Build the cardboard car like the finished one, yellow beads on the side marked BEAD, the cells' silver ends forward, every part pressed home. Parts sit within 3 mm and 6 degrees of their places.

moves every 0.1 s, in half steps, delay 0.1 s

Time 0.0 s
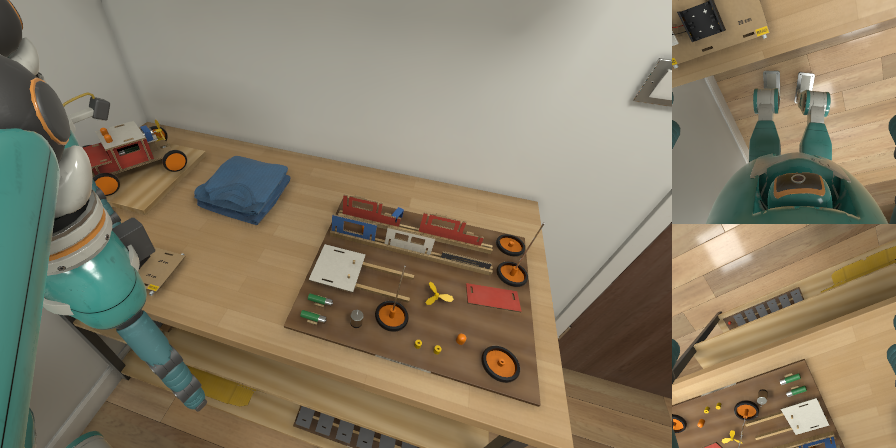C545 R454583290500600500420500560126t500425646i512574647m488574647e477539220 L413587345500600499579500439126t500575645i512426647m488426647e348541380

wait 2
R504498498
R510496498503500500500
R518494498504500501500e505510486
R524492495507500501500e505512480
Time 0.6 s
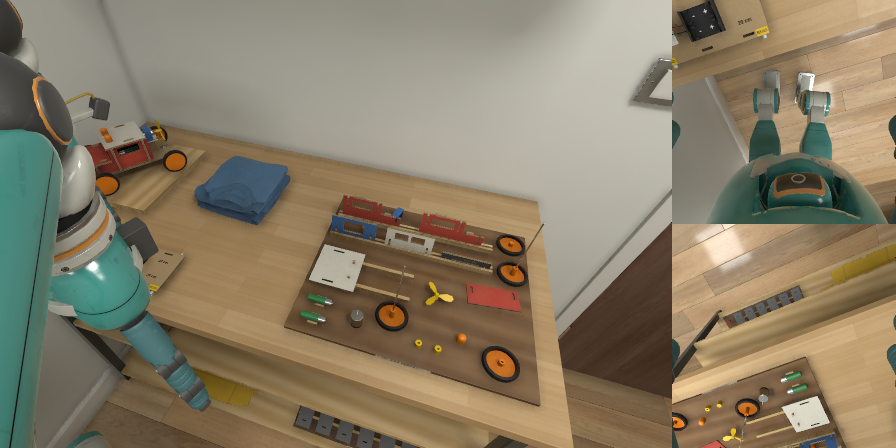C545 R456583290500600501420499560126t500425646i512574647m488574647e477540220 L413587345500600499579500439126t500575645i512426647m488426647e348541380

R530492495509500503500e508518477
R534490493510500504500e512522475
R541490491510498504500e515526475
R545492490511498502500e516530474
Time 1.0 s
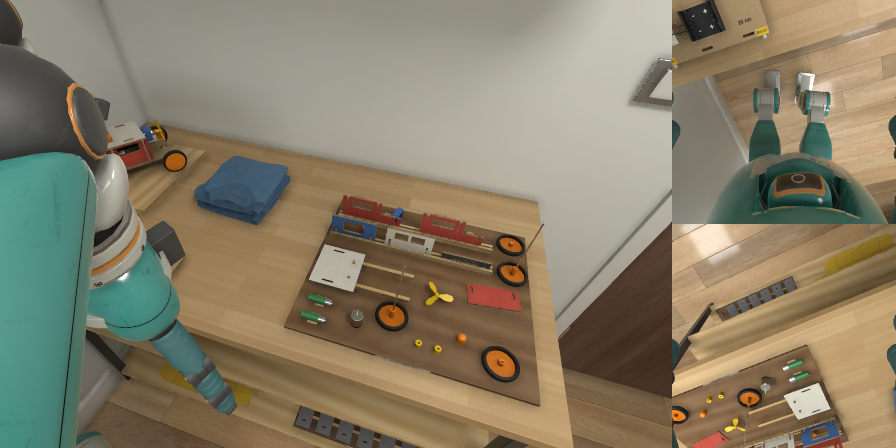C545 R462580289497600508420493560126t500425646i512574647m488574647e479543215 L413587345500600499579500439126t500575645i512426647m488426647e348541380

R549496491513496504500e519536477
R551498492513494507500e522540479
R551502492513494507500e525544482
R551506495512492505500e526546489
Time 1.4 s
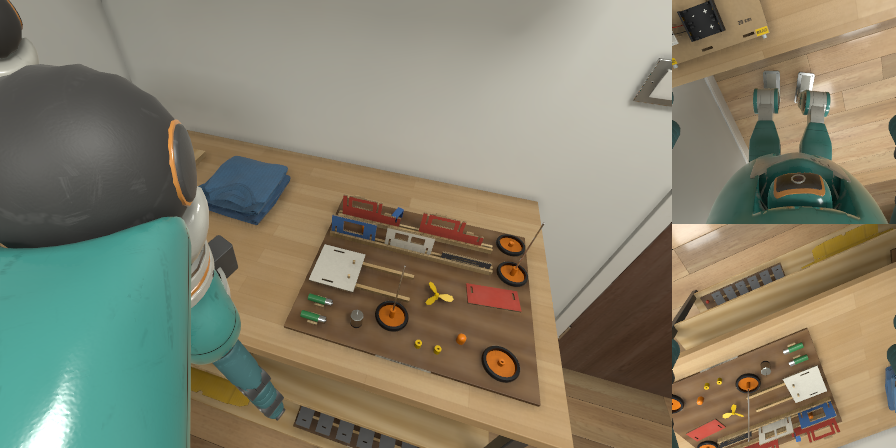C545 R473580287492598517419484556126t500425646i512574647m488574647e483551210 L413587345500600499579500439126t500575645i512426647m488426647e348541380

R550510500512488505500e530550497
R548516504510484507500e531550504
R544520511509482505500e533548511
R539524520507480504500e533546523
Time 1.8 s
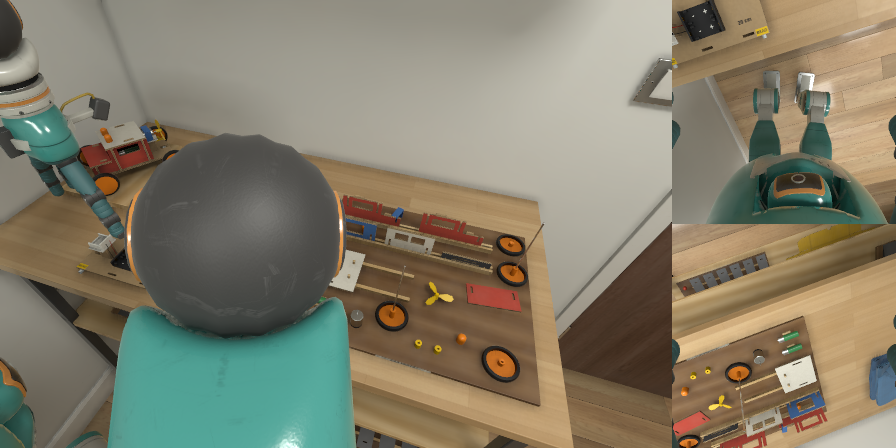C545 R483582288485596524414475546126t500425646i512574647m488574647e490563209 L413587344500600499579500439126t500575645i512426647m488426647e348541380

R534526526507478504500
R527526533506474503500e533540541
R520528540503472500500e534540551
R512526546501470499500e530528558
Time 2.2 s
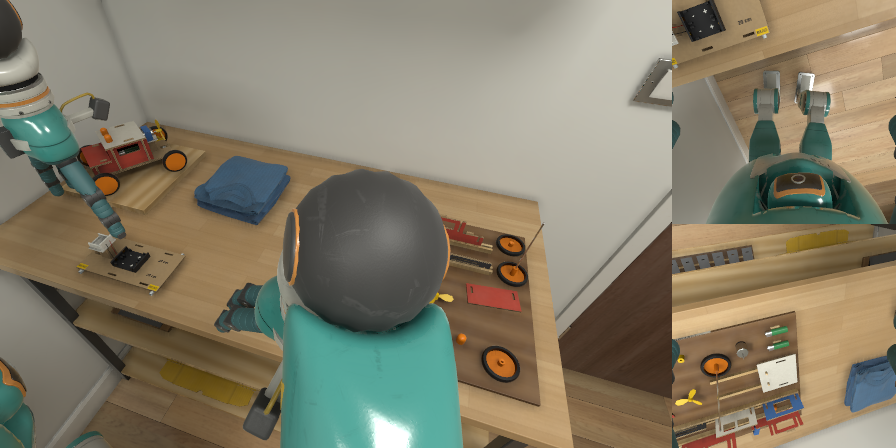C545 R490588294478594525408471528126t500425646i512574647m488574647e497572215 L413587344500600499579500439126t500575645i512426647m488426647e348541380

R506522549498470496500e525518561
R501520552498468493500e519506564
R495516555497468492500e515502563
R492512553497468489500e511494568
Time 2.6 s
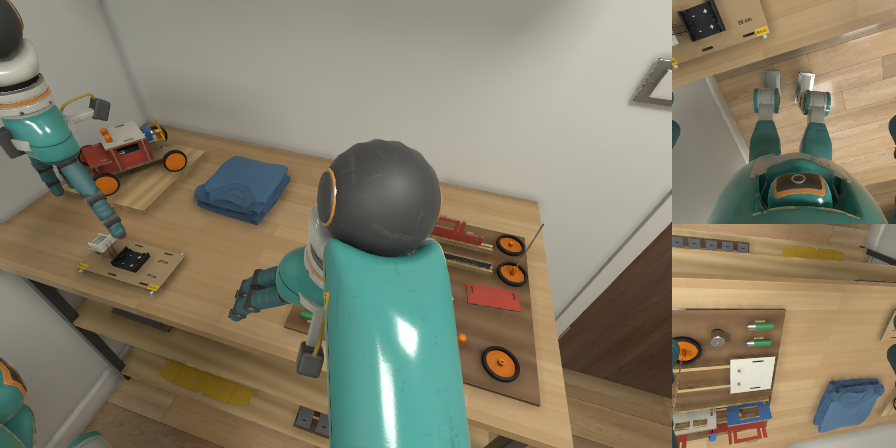C545 R490592305476595519403474506126t500425646i512574647m488574647e503576228 L413587345500600499579500439126t500575645i512426647m488426647e348541380

R489508550495470487500e507490566
R486504547494472486500e501480564
R486502544492474485500e497476560
R486500539494476483500e495478553
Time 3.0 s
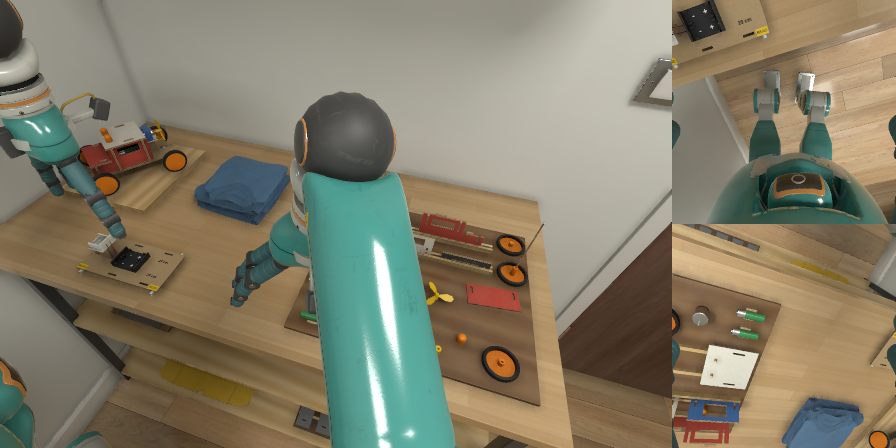C545 R488594315482598510403483484126t500425646i512574647m488574647e505574243 L413587345499600499579500439126t500575645i512426647m488426647e348541380

R487496534495478485500e492474544
R488494530494480486500e490474540
R490494526494482486500e490478534
R491494522495486487500e490478529
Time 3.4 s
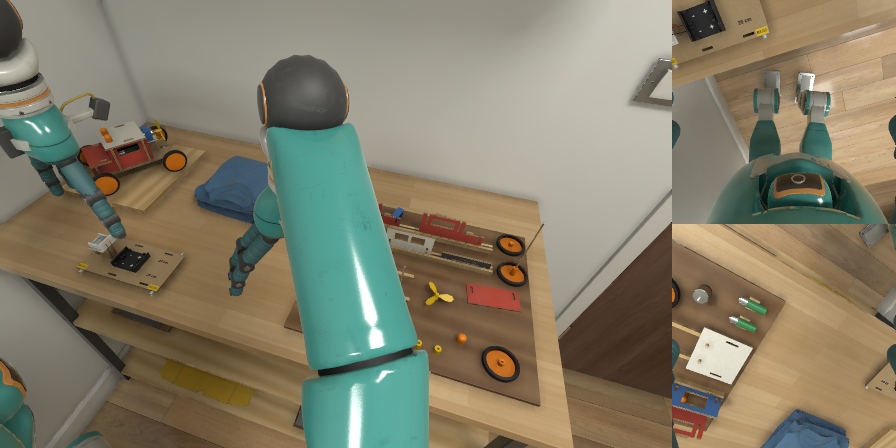C545 R486593322492600502405493469126t500425646i512574647m488574647e503568254 L413587344500600499579500439126t500575645i512426647m488426647e348541380

R494494516497490489500e491480522
R495496512497492492500e492484517
R496498507497494494500e495490509
R499498504
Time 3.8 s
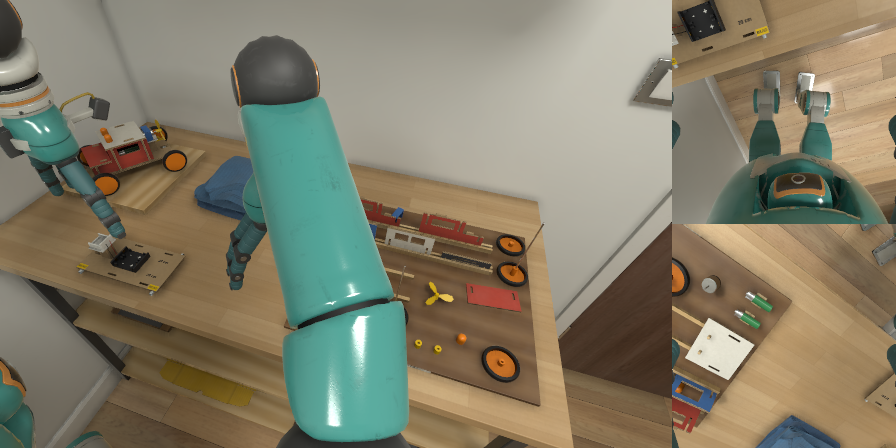C545 R484592326499600499408499462126t500425646i512574647m488574647e501564259 L413587344500600499579500439126t500575645i512426647m488426647e348541380

hold
hold
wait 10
B500499501
B501495504
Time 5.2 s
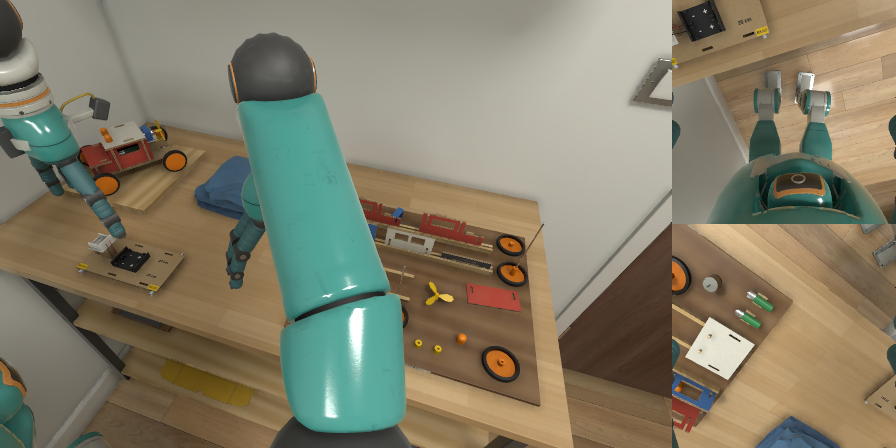C545 R484592326500600499408500461126t500425646i512574647m488574647e501564260 L413587345500600499579500439126t500575645i512426647m488426647e348541380

B503489509
B505484513
B506480516
B506476520
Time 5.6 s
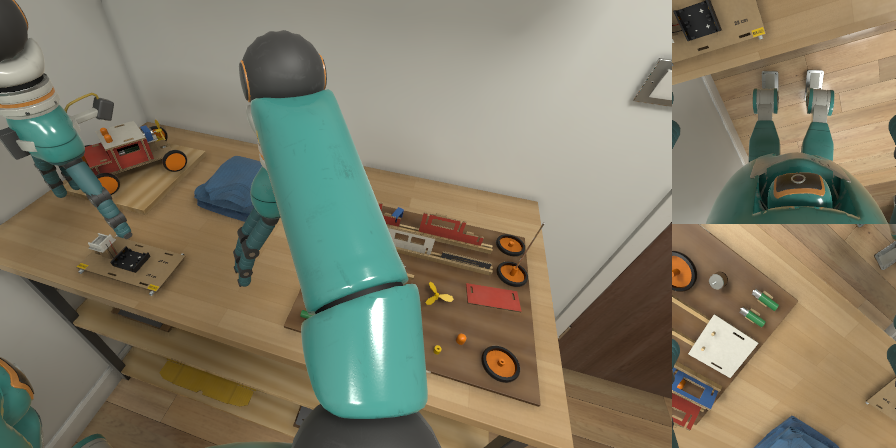C545 R488592328500600499409500459126t500425646i512574647m488574647e505564262 L416587344500600499581500442126t500575645i512426647m488426647e349541378

B507472523
B509468526
B510466528
B510465529
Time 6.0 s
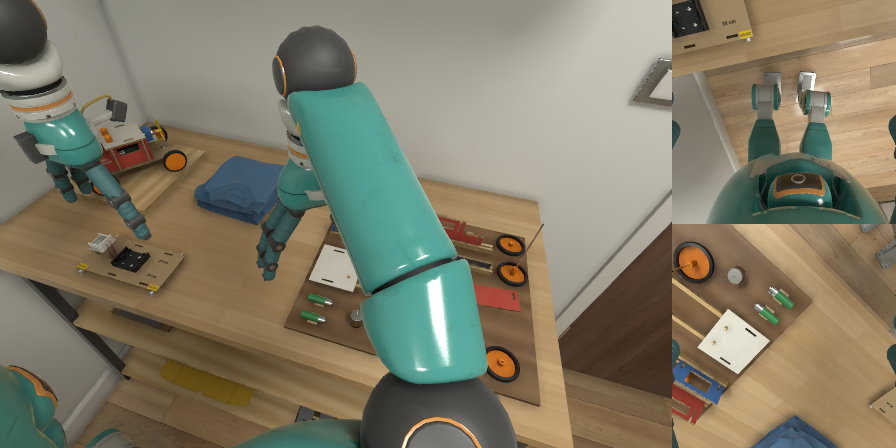C545 R495592331500600499412500452126t500425646i512574647m488574647e516564266 L422587342500600499585500448126t500575645i512426647m488426647e353541372

B510464530
B510464530
B510464530
B510466528
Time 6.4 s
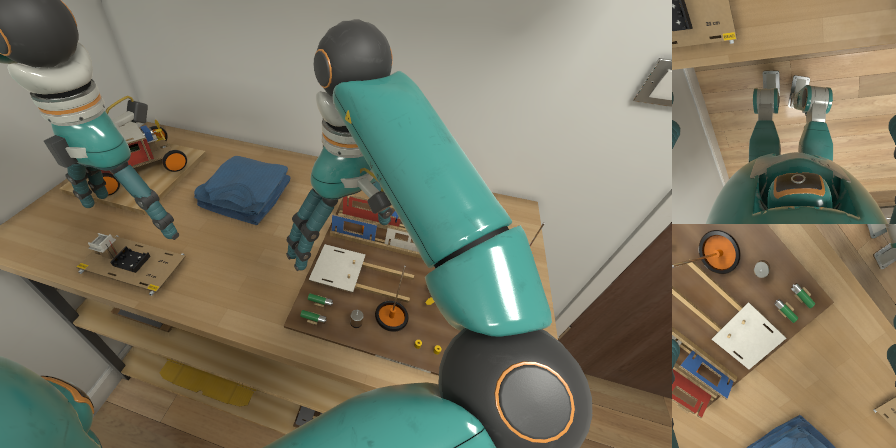C545 R503592337500600499417500444126t500425646i512574647m488574647e530564274 L430587341500600499590500456126t500575645i512426647m488426647e359541365

B509468527
B508471524
B507474521
B506478518
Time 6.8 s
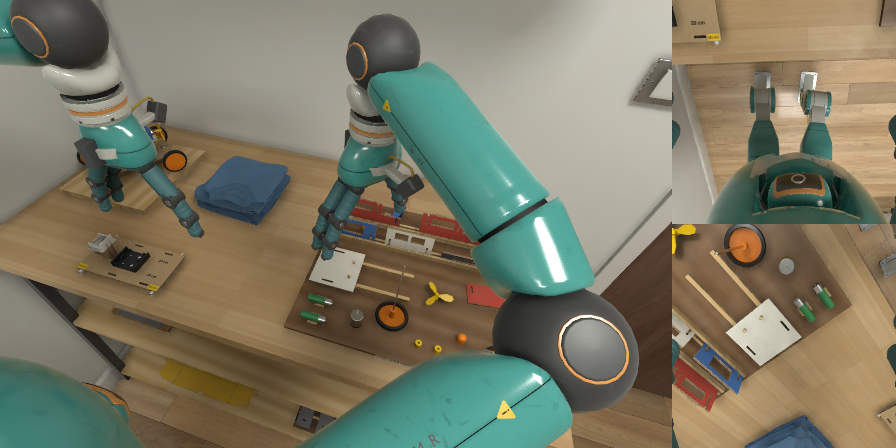C545 R511592343500600499422500438126t500425646i512574647m488574647e542564282 L437587341500600499593500463126t500575645i512426647m488426647e364541359

B505482515
B504487511
B502492507
hold
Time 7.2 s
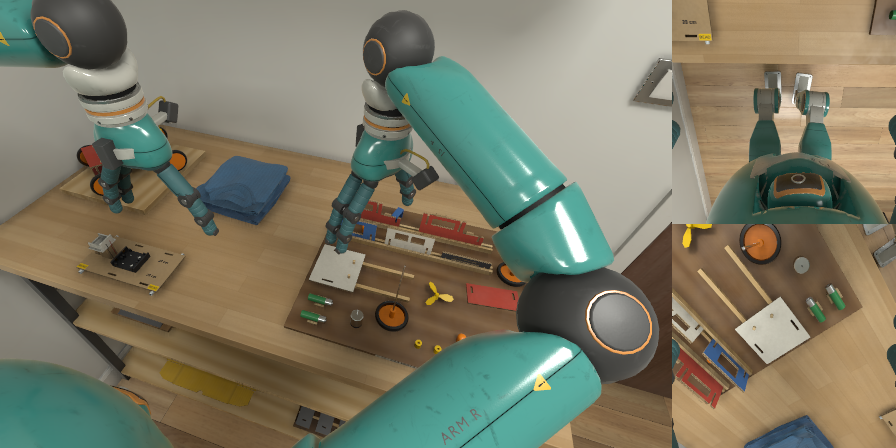C545 R514592346500600499424500435126t500425646i512574647m488574647e549564288 L441587342500600499594500467126t500575645i512426647m488426647e368541356

B500497502
B499493506
B499487510
B499482514
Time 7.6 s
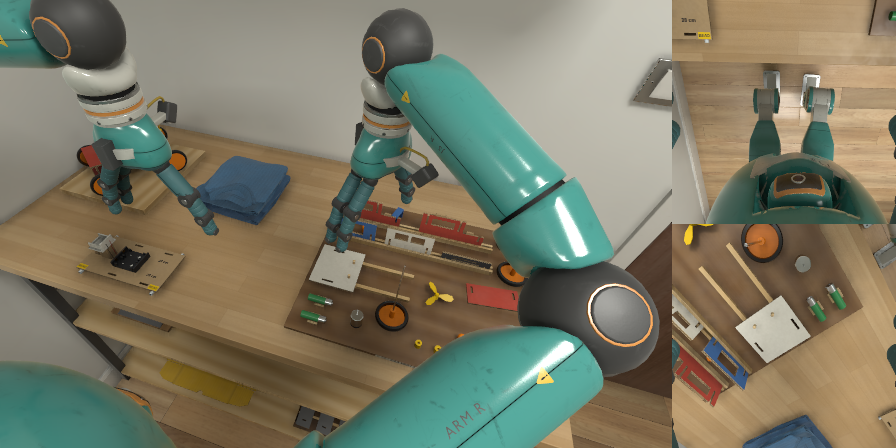C545 R514592346501600499425500434126t500425646i512574647m488574647e551564289 L441587341500600499595500468126t500575645i512426647m488426647e368541354

B499477518
B499473521
B499470523
B498468526
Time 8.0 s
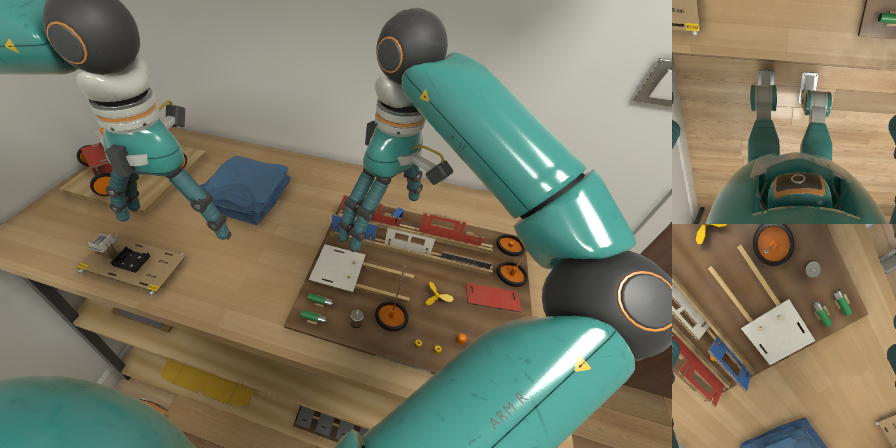C545 R519592348501600499429500430126t500425646i512574647m488574647e557564292 L446587338500600499596500473126t500575645i512426647m488426647e372541348

B498465528
B498464529
B499463529
B499463529
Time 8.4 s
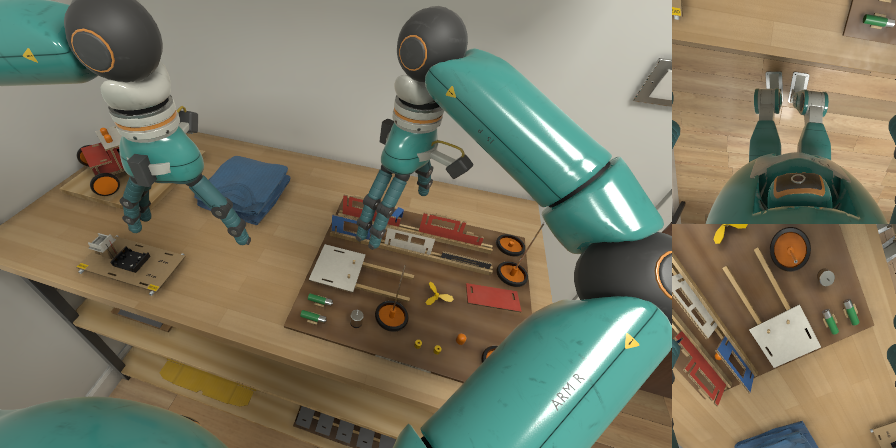C545 R524592350501600499435500424126t500425646i512574647m488574647e567564297 L452587334500600499598500482126t500575645i512426647m488426647e377541338

B498464529
B498466528
B499468526
B499470523
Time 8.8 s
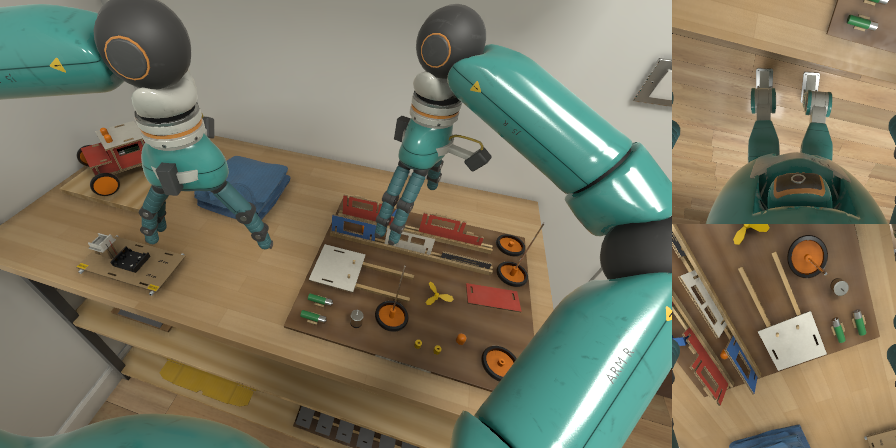C545 R530592353501600499442500419126t500425646i512574647m488574647e577564304 L459587331500600499600500490126t500575645i512426647m488426647e385541328

B499473521
B499478518
B499482515
B499487511
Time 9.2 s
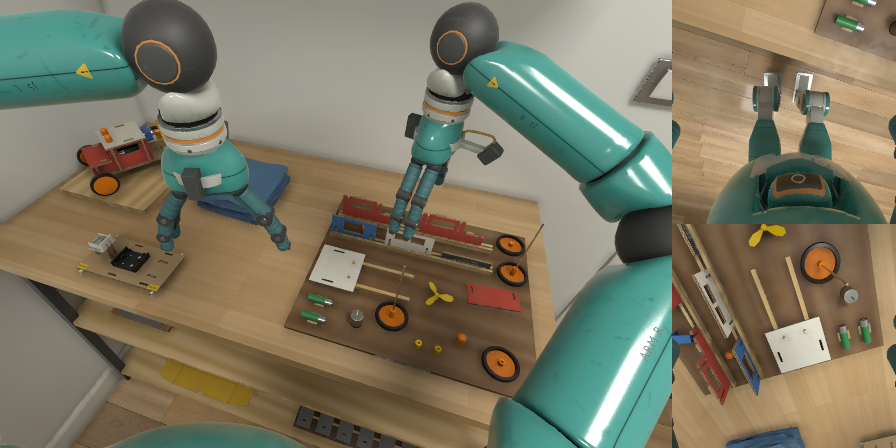C545 R534592356501600499447500415126t500425646i512574647m488574647e584564310 L465587330500600499600500496126t500575645i512426647m488426647e391541322

B499492506
hold
hold
hold
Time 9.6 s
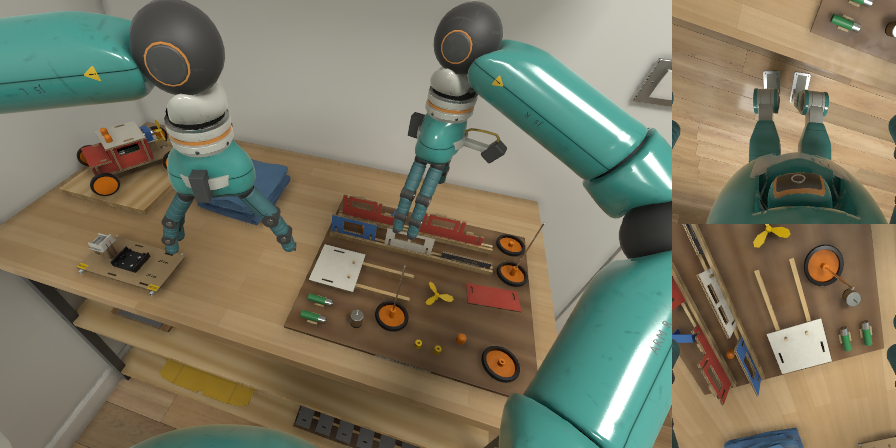C545 R535592356501600499448500414126t500425646i512574647m488574647e587564312 L466587329500600499600500498126t500575645i512426647m488426647e393541320

hold
hold
R545510484500510500500t500504500i500496500m500496500e534492461 L471512517500488500500t500496500i500504500m500504500
R588518467501520501500t500512500i500488500m500488500e564486420 L439526533500474500500t500488500i500512500m500512500
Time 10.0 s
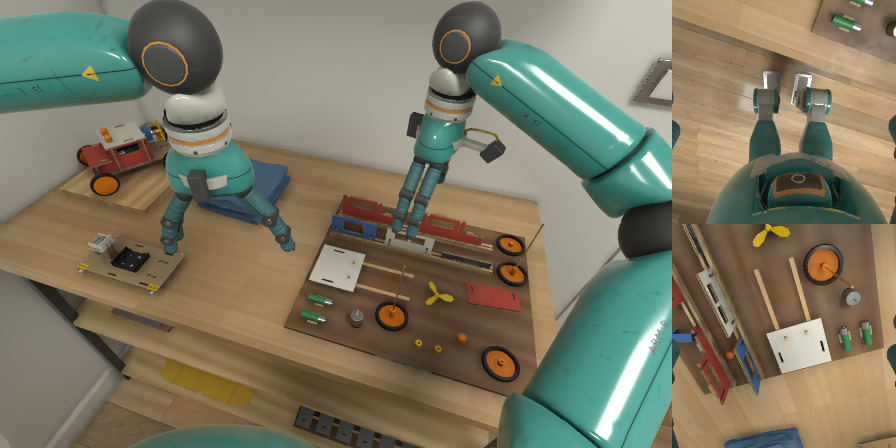C545 R535592356501600499448500415126t500425646i512573647m488573647e586564312 L466587329500600499600500498126t500575645i512426647m488426647e393541320

R606522459501524501500e571498405 L426530538500468500500t500488500i500512500m500512500
R603524459501522501500t500510499i500490499m500490499 L429528538500468500500t500490500i500511500m500511500
R605524461500522500500t500507500i500489500m500489500 L428530540500470500500t500493500i500511500m500511500
R598522465499522501500t500506500i500489500m500489500 L427532541500470500500t500495500i500511500m500511500
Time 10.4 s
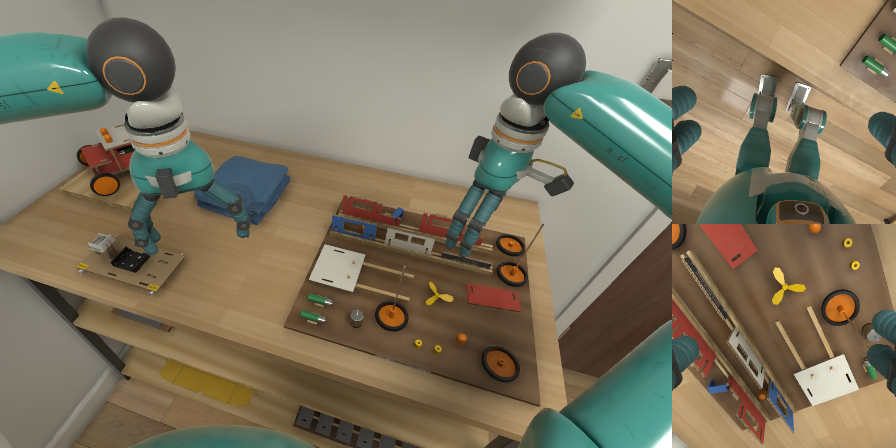C545 R558597347500600500434500425103t500439646i512559647m488559647e600563294 L450594338500600499598500522103t500561646i512441647m488441647e380546317

R560512477499514501500t500506500i500495500m500495500 L428530540500468500500t500495500i500511500m500511500
R519504491t500506500i500496500m500496500 L428528540501468501500t500494500i500511500m500511500
R500500500t500500501i500496500m500496500 L427530541501470501500t500492500i500511500m500511500e462520479
Rt500518500i500482499m500482499 L428532542500470500500t500491500i500511500m500511500e464518477
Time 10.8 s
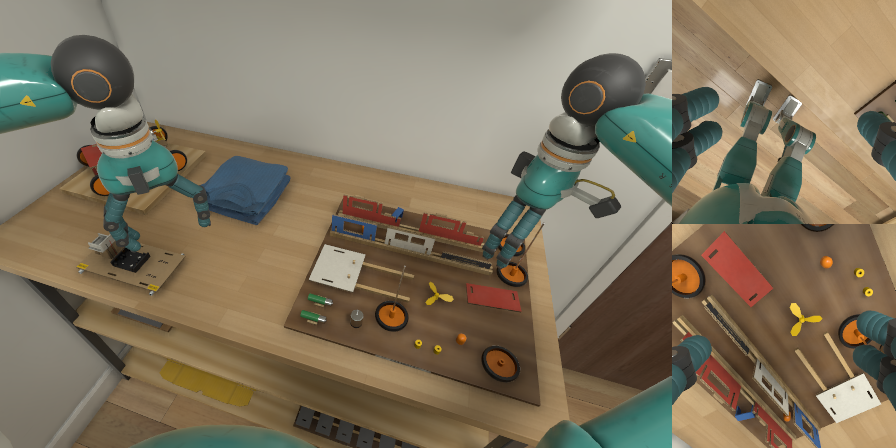C545 R569599343499600500428499431088t500446646i512551647m488551647e606566283 L434600347500600500590500544082t500554646i512455647m488455647e369552313

Rt500503500i500499500m500499500 L431528539500470500500t500491500i500512500m500512500
Rt500514499i500493500m500493500 L429528538500470500500t500491500i500505500m500505500
Rt500494499i500508500m500508500 L428530540501468501500t500491500i500505500m500505500
L428530540501468501500t500492500i500504500m500504500
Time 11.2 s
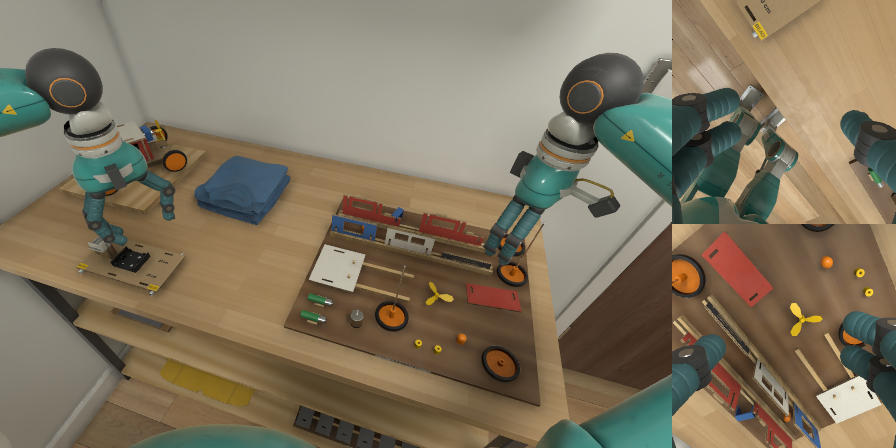C545 R569599343499600500428499431069t500457646i512543647m488543647e606566283 L418607355501600499577500563060t500543646i512465647m488465647e361557308

L429530541500470500500t500496499i500505499m500505499
L429530541500470500500t500480495i500517496m500517496
L428530540500468500500t500495500i500501500m500501500
Ri500501500m500501500 L428530540501468501500t500490498i500505499m500505499e491508492
